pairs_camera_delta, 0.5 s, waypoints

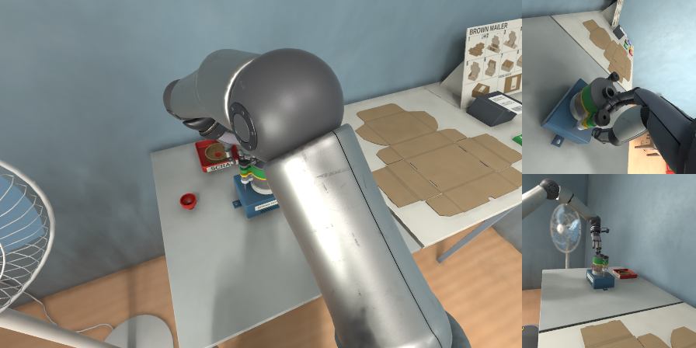R -43 -34 586, 0 67 74, 99 -12 11, 34, tips 12 16 104, 20 63 106, 5 63 105, -8 34 55. Base. Head -22 48. Camera 581, 0 -67 -74

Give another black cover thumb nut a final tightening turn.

position x=+6 y=-20 z=-19 rotation rx=-0.1 ry=-5.0 rz=-5.6 grip=-1 thumb thumb_x=+0 thumb_y=+0 thumb_z=+0 index index_x=+0 index_y=+0 index_z=+0 middle middle_x=+0 middle_y=+0 middle_z=+0 ring ring_x=+0 ring_y=+0 ring_z=+0 | base forward=+0 left=+0 turn_left=+0.0 | head pan=+0.1 tilt=+0.0
